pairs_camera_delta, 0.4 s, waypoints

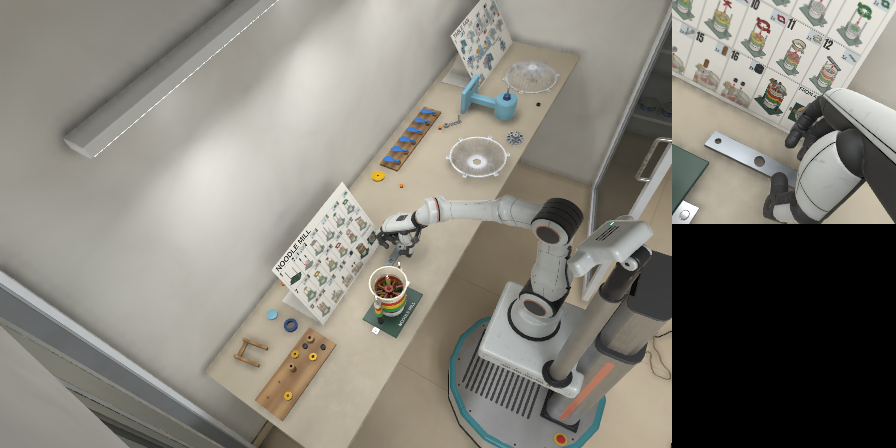R 218 103 1755, 4 72 69, -82 -37 43, 24, tips 23 35 155, 24 98 156, 9 62 106, -14 57 94, -30 55 84. Base. Camera 1527, -16 -58 -80

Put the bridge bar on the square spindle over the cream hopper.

position x=-11 y=+43 z=+18 grip=-1 thumb thumb_x=+0 thumb_y=+0 thumb_z=-1 index index_x=+0 index_y=+0 index_z=+0 middle middle_x=+0 middle_y=+0 middle_z=+0 ring ring_x=+0 ring_y=+0 ring_z=+0 little little_x=+0 little_y=+0 little_z=-1 | base forward=+0 left=+0 turn_left=+0.0
